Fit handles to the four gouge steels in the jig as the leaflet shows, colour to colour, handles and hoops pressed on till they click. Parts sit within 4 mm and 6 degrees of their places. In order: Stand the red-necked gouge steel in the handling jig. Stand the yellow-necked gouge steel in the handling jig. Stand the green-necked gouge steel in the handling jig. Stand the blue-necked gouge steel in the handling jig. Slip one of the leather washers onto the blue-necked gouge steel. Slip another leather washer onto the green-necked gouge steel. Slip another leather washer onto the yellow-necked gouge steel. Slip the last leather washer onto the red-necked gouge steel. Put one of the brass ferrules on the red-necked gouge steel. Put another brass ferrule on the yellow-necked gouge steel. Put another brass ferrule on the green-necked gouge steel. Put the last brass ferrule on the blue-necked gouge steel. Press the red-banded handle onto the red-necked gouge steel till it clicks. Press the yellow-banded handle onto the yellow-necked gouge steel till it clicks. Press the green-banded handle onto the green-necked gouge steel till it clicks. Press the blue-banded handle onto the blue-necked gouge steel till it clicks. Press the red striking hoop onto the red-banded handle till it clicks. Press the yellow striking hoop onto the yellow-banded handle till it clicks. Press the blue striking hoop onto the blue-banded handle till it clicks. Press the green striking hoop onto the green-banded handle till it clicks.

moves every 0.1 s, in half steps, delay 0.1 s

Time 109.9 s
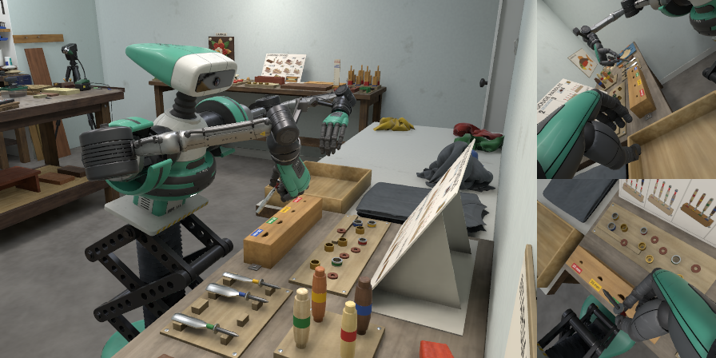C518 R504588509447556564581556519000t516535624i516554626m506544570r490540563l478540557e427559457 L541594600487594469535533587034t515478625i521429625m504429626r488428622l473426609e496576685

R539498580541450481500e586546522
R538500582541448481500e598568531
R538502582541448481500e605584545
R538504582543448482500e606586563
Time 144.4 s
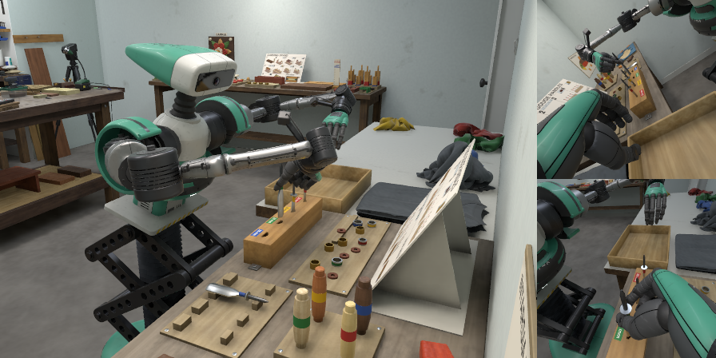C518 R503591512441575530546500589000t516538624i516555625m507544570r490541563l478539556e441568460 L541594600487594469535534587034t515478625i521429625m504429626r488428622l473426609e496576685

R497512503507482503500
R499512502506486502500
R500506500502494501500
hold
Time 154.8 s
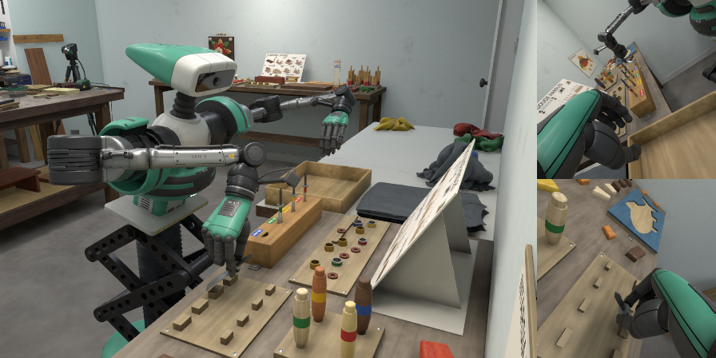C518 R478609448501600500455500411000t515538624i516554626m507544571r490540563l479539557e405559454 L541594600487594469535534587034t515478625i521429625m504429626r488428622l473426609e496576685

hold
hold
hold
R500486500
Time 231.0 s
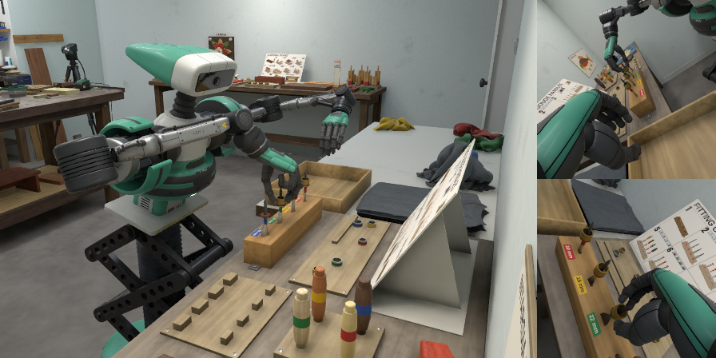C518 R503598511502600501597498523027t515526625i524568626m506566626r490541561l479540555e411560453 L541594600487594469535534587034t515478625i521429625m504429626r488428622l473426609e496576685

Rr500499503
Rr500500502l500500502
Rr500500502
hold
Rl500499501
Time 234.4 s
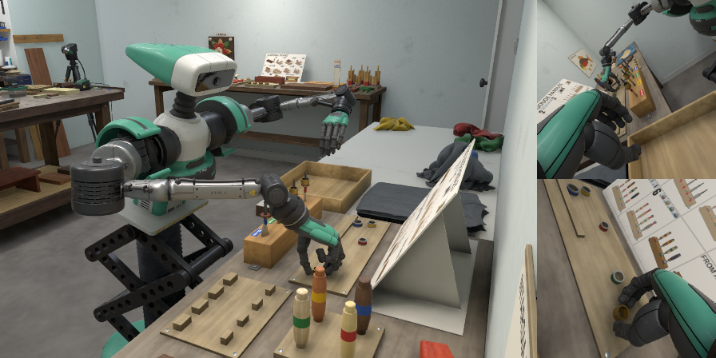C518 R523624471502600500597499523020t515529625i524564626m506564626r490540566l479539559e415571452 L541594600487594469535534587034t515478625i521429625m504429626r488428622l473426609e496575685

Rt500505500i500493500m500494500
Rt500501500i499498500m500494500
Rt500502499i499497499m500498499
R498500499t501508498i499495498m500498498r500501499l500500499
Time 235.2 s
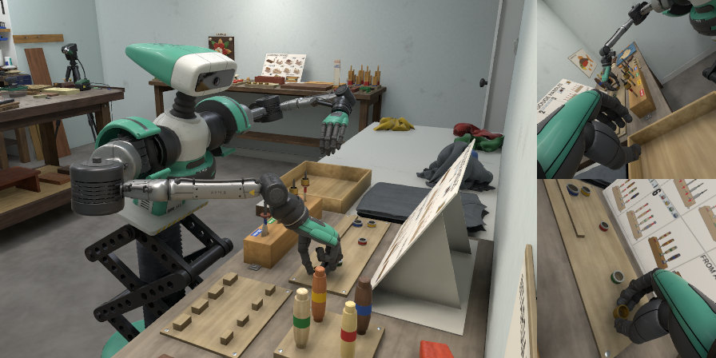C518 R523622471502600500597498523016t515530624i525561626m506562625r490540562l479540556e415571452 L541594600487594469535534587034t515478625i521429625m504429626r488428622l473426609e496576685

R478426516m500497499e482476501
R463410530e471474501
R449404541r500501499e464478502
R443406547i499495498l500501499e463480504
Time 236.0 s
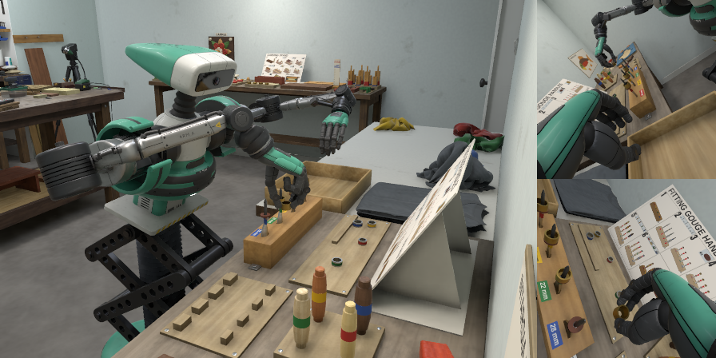C518 R502587487503600499597498523016t515530625i525561626m507561625r490542559l478541554e401563453 L541594600487594469535534587034t515478625i521429625m504429626r488428622l473426609e496576685

R449474543
R466502529
R484512513
R497506503502500501500
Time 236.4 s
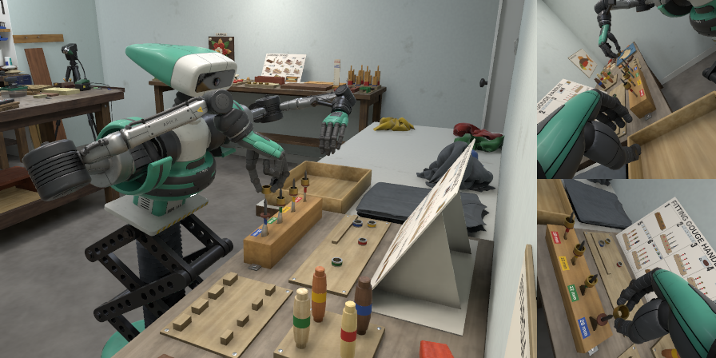C518 R494585494502600499597498523016t515530625i524561626m507561625r490542559l478541554e397564453 L541594600487594469535534587034t515478625i521429625m504429626r488428622l473426609e496576685

hold
hold
R499508502503500503500
R499518502505500504500
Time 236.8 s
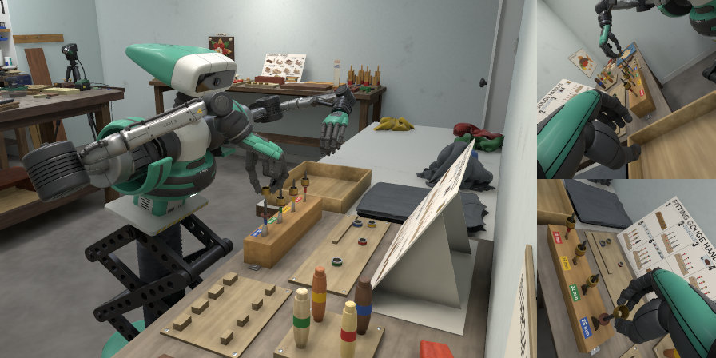C518 R494586494501600501597499523016t515530625i524561626m507561625r490542559l478541554e397564453 L541594600487594469535534587034t515478625i521429625m504429626r488428622l473426609e496576685

R500528500
R498532499
R498536499
R500536500
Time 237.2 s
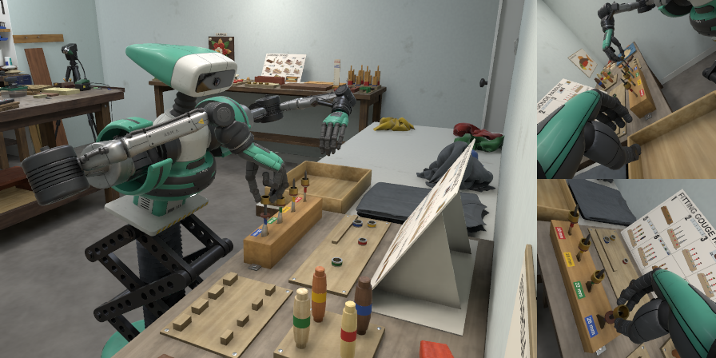C518 R494593494500600502597500523016t515530625i524561626m507561625r490542559l478541554e396566453 L541594600487594469535534587034t515478625i521429625m504429626r488428622l473426609e496576685

R499532502
R500522500
R498512499
hold
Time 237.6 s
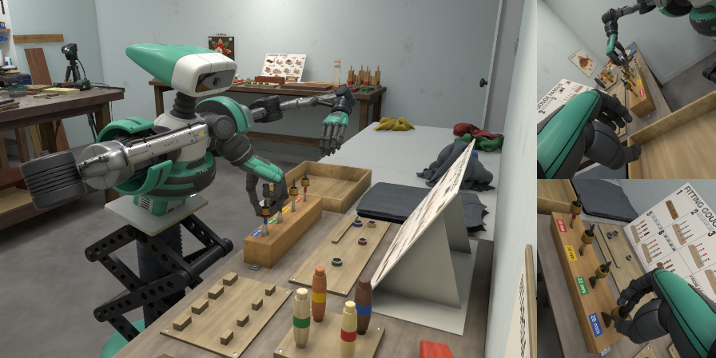C518 R494598494500600502597500523016t515530625i524561626m507561625r490542559l478541554e395568453 L541594600487594469535534587034t515478625i521429625m504429626r488428622l473426609e496576685

hold
hold
Rt501504499i499498499m500499500
Rt500499500i500499500m500499500
Ri500501500m500501500
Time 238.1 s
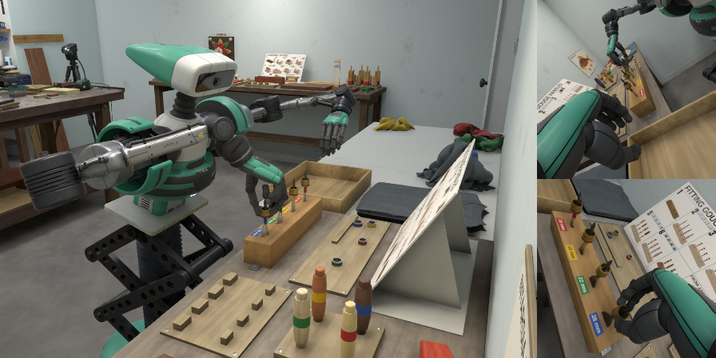C518 R494598494500600502597500523017t515529625i524561626m507561626r490542559l478541554e395568453 L541594600487594469535534587034t515478625i521429625m504429626r488428622l473426609e496576685

Rt500499500i500502500m500502500
Rt500498500i500503500m500503500
Rt500497500i500503500m500503500
Rt500493500i500509500m500508500r500500502l500500502
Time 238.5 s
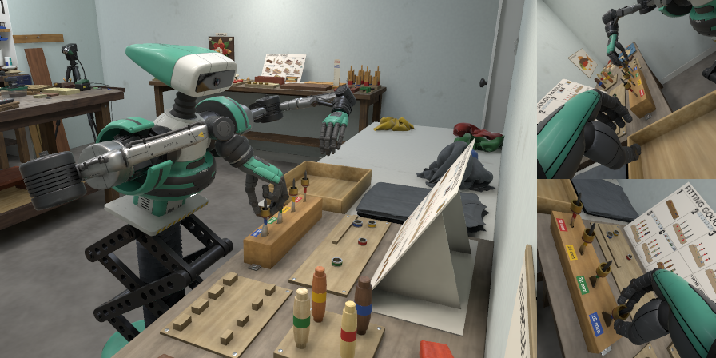C518 R494598494500600502597500523023t515527625i524564626m507564626r490542559l478541554e395568453 L541594600487594469535534587034t515478625i521429625m504429626r488428622l473426609e496576685

Rm500508500r500500503
Rr499501503l500500503
Rr500500502
Ri499501500r500500502l500500502
hold
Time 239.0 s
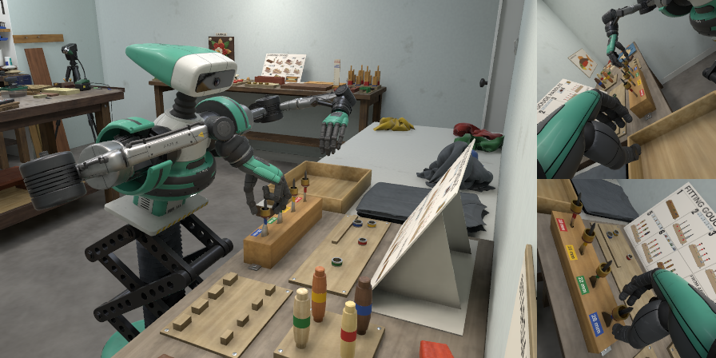C518 R494598494500600502597500523036t514521625i524573626m507572626r490542564l478540558e395568453 L541594600487594469535534587034t515478625i521429625m504429626r488428622l473426609e496576685

Rr500500502
Rr500499501l501499501
Rr500499501
Rr500499501
R500486500l500499501
R500462500
R504450491
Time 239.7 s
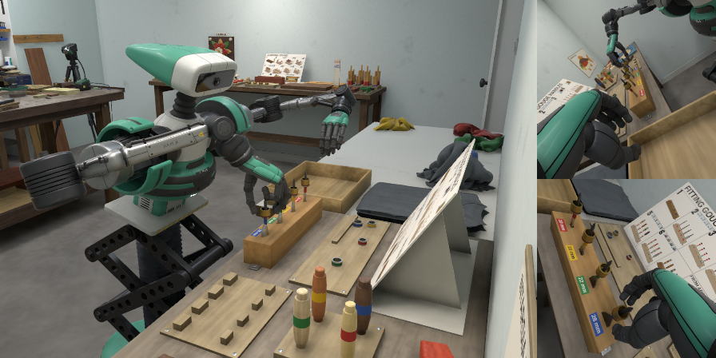C518 R494596494500600502597499523037t514521625i523573626m507572626r490541566l479539559e395567453 L541594600487594469535534587034t515478625i521429625m504429626r488428622l473426609e496576685

R509452474500502500500e507480503
R519462445500506500500
R530474415500512500500
R537488396500516500500
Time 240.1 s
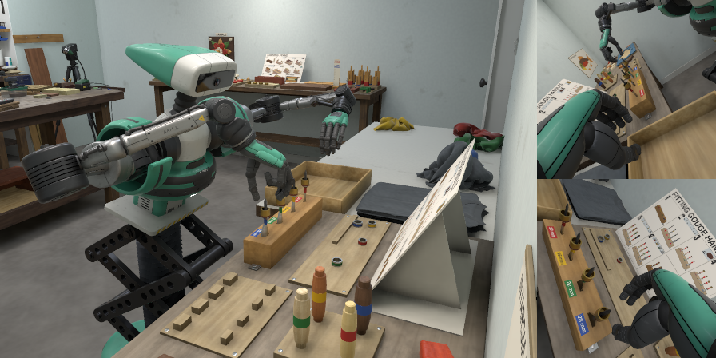C518 R497587486500600502598499520037t514521625i523573626m507572626r490541566l478539560e397565453 L541594600487594469535534587034t515478625i521429625m504429626r488428622l473426609e496576685

R540494389498520499500
R540498389498520499500
R540500389498520499500
R540502387498522499500e530490500
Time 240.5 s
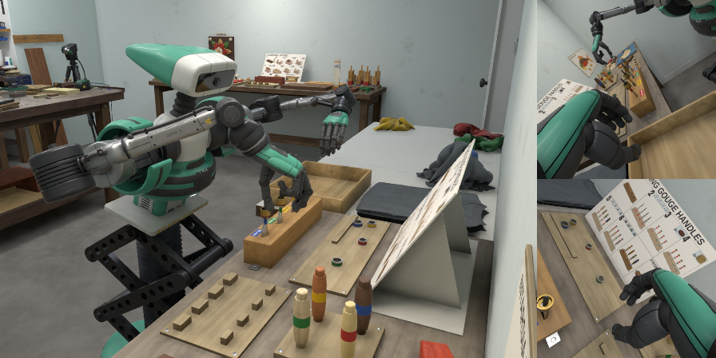C518 R505586462500600502600499506037t514521625i523573626m507572626r490541566l478539560e402564453 L541594600487594469535534587034t515478625i521429625m504429626r488428622l473426609e496576685

R539504386496522498500e534484502
R538506388496520498500e539490502
R540510389496520498500e549496502
R540512387496522498500e559494504
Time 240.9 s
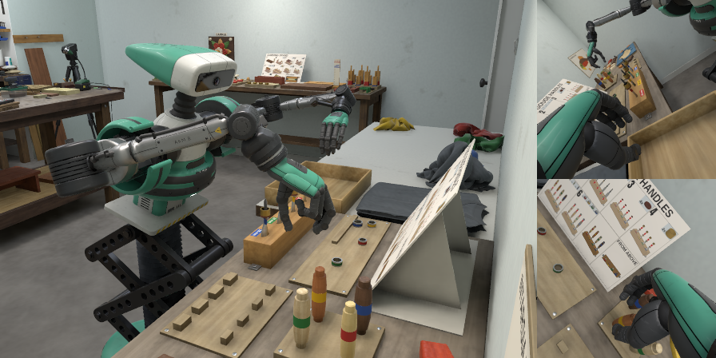C518 R513586438501600502600499491037t514521625i523573626m507572626r490541566l478539560e411562453 L541594600487594469535534587034t515478625i521429625m504429626r488428622l473426609e496575685

R540514387496522500500e566494509
R540514389496520498500e577496514
R540516393496518498500e591500522
R534520408496516498500
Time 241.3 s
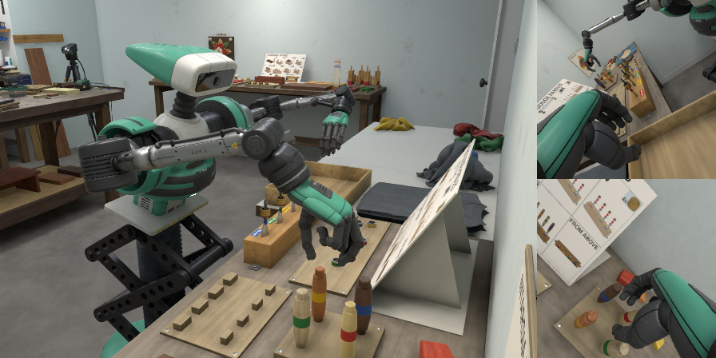C518 R522589414501600501597499476037t514521625i523573626m507572626r490541566l478539560e428561456 L541594600487594469535533587034t515478625i521429625m504429626r488428622l473426609e496576685

R525522432
R514518458
R507508483498502499500
hold
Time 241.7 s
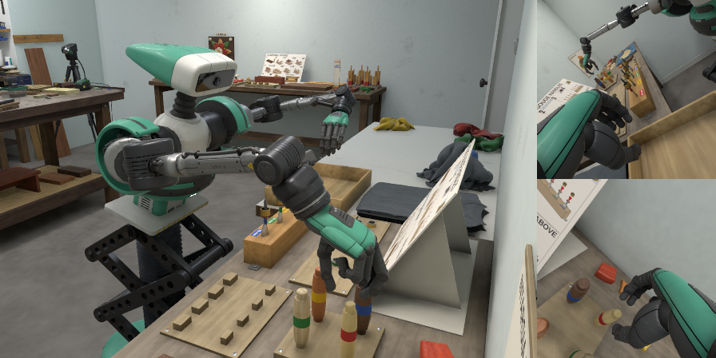C518 R526594402501600500596499471037t514521625i523573626m507572626r490541566l478539560e441563461 L541594600487594469535533587034t515478625i521429625m504429626r488428622l473426609e496576685

hold
hold
R501520498
R501538498
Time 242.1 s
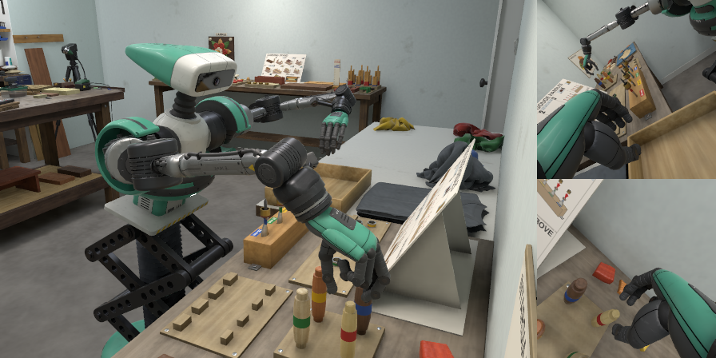C518 R527595402502600500596498471037t514521625i523573626m507572626r490541566l478539560e440564461 L541594600487594469535534587034t515478625i521429625m504429626r488428622l473426609e496576685

R501546498
R500540500
R499534502
R500524500
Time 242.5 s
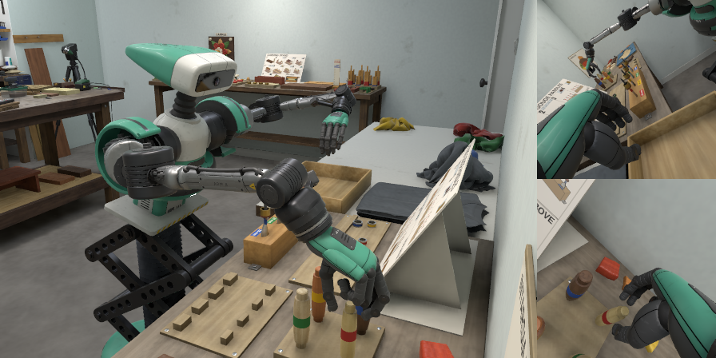C518 R527604402501600500596498471037t514521625i523573626m507572626r490541566l478539560e437567458 L541594600487594469535534587034t515478625i521429625m504429626r488428622l473426609e496576685

R500514500
hold
hold
hold
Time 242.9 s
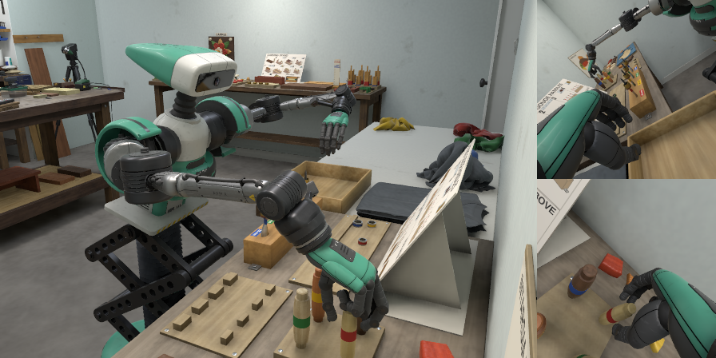C518 R527606402501600500596498471037t514521625i523573626m507572626r490541566l478539560e437568458 L541594600487594469535534587034t515478625i521429625m504429626r488428622l473426609e496576685

Rt501507500i500493500m500494500
R497498501t501513500i500487500m500488500
Rt501511498i500494499m500495499l501501499
Rt500502499i500497499m500498499l501500500
Rt500504499i500495499m500497499
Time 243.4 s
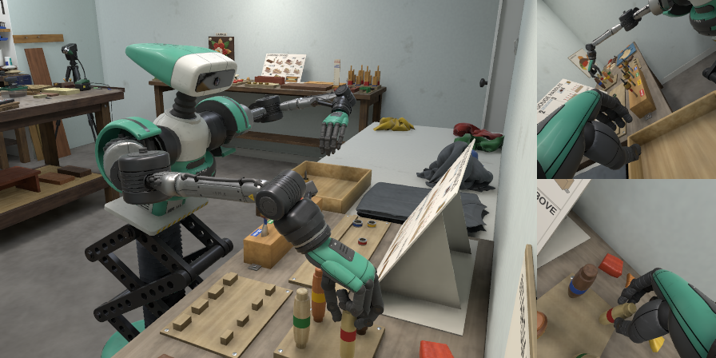C518 R527606402502600500596498471019t515530624i524565625m507565625r490541566l479539559e437568458 L541594600487594469535534587034t515478625i521429625m504429626r488428622l473426609e496576685

Rt501516495i499488497m499490497r500500498l500500499
Rt503530488i497483494m499484494r500500497l500500497
Rt505537482i497480492m499483492
R500484500t505535484i497481493r500500497l501500497
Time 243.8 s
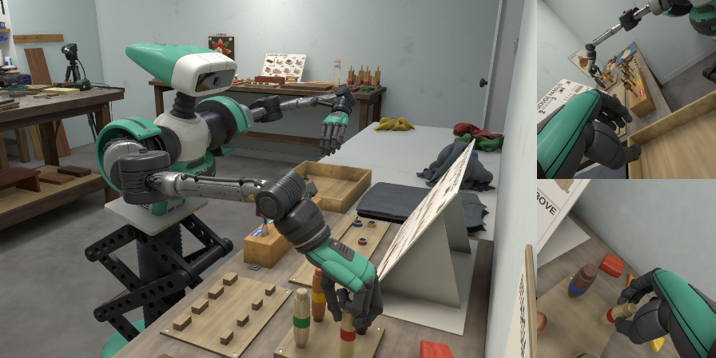C518 R527606402502600500596498471014t515532624i524561625m506562625r490541563l479539557e437568458 L541594600487594469535534587034t515478625i521429625m504429626r488428622l473426609e496576685

R500460500t504532485i497482493m499485492r500500497
R499432506t504529487i495484494m499486493l501501498
R499414517t504525490i496486495m499488494r500500497l500500498
R500410541499500502500t504521492i497488495m500489495l500500498e481456505
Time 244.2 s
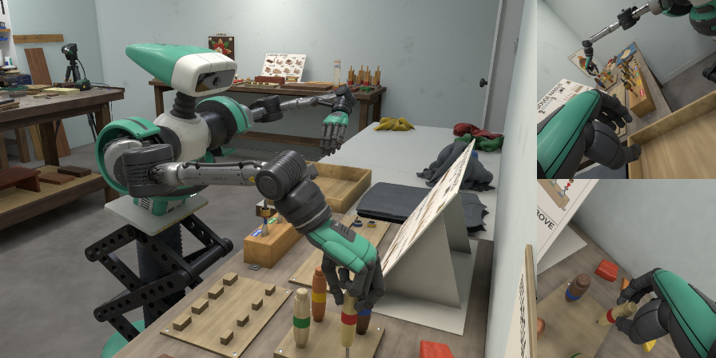C518 R527593403502600500596498471014t514533624i524562626m506562625r490540560l479540554e439563460 L541594600487594469535534587034t515478625i521429625m504429626r488428622l473426609e496576685

R497420573t504519494i498488496m500490496r500501497l500500498e452458490
R493436595t503517494i497489496m500491496l500501498e435468485
R494446609t503517495m499492497e442472488
R494460615t502516495i497490497r499501499l500501499e453476493
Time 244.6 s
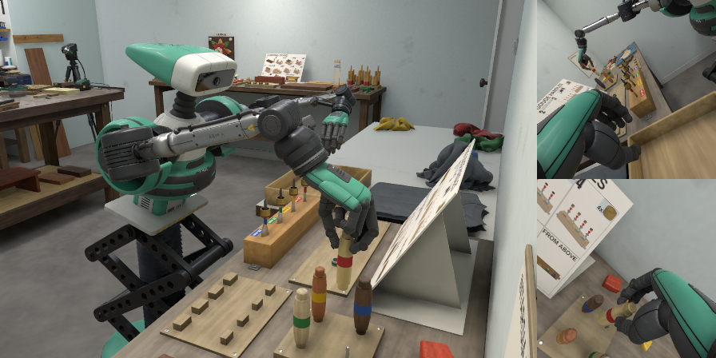C518 R526577425501600499596498471015t515532624i524562625m506561625r490541557l479540552e427556458 L541594600487594469535534587034t515478625i521429625m504429626r488428622l473426609e496575685

R497466618t503519493i498488496m500491496r499501499l500501499
R496472620t503520493
R496474620r500501499l500501499
R495476622t502521493
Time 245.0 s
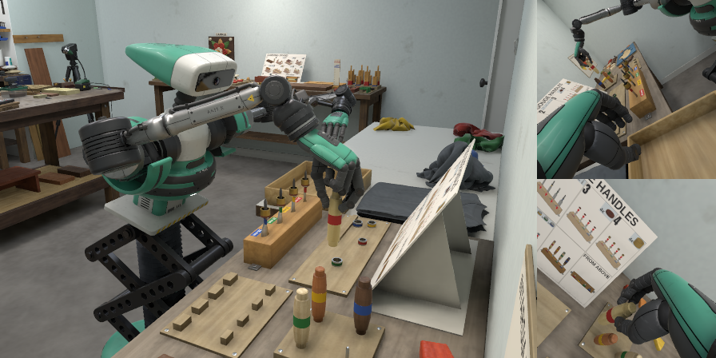C518 R525572447501600499596499471015t516532624i524562626m506561625r490542556l478541551e421552457 L541594600487594469535534587034t515478625i521429625m504429626r488428622l473426609e496575685

R495480622e496476509
R495484622e502474512
R495484622e509472515
R496486620e517474516
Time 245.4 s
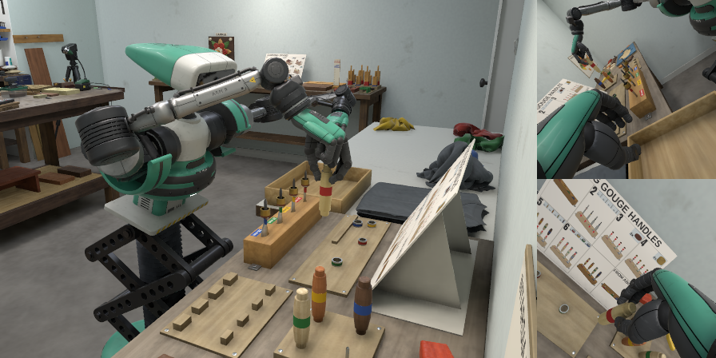C518 R524568476501600499596499471015t515532624i524562626m506561625r490543556l478542550e421547459 L541594600487594469535534587034t515478625i521429625m504429626r488428622l473426609e496576685

R496488620e524470521
R496490620e528468525
R495490622t503519493e533466530
R495492622e535464535
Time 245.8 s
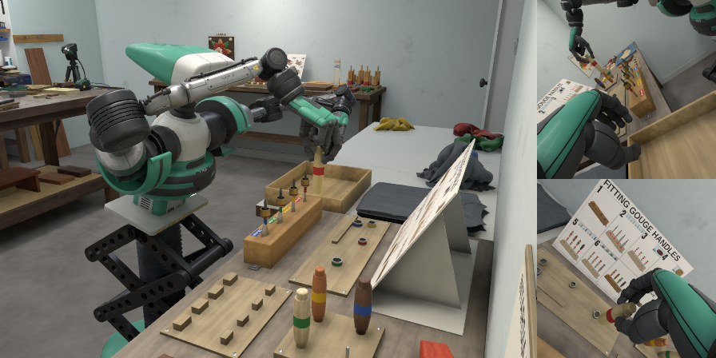C518 R523567499501600499596499471015t516532624i524562626m506561625r490543556l478542550e427540465 L541594600487594469535534587034t515478625i521429625m504429626r488428622l473426609e496575685

R495494622
R496498620
R496496620
R496500620e543464558
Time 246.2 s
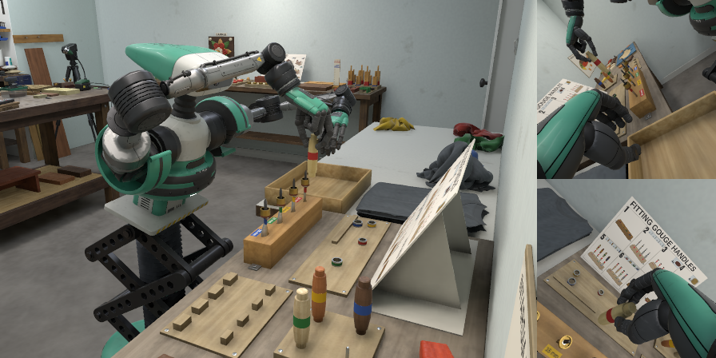C518 R522566525501600499596499471015t516532624i524562626m507561625r490543556l478542550e436533474 L541594600487594469535533587034t515478625i521429625m504429626r488428622l473426609e496576685

R495504618t502520493m499490495e540464563
R496508601e536474557
R498512575
R498512545
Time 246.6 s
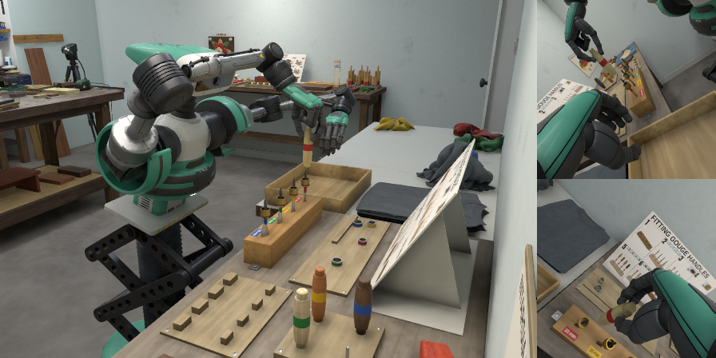C518 R521568546500600499596499471015t516532624i524562626m506561625r490543556l478542550e444527486 L541594601487594469535534587034t515478625i521429625m504429626r488428622l473426609e496576685

R499506517t502521492i497487495
hold
hold
Rt503523492i498486495m500489495
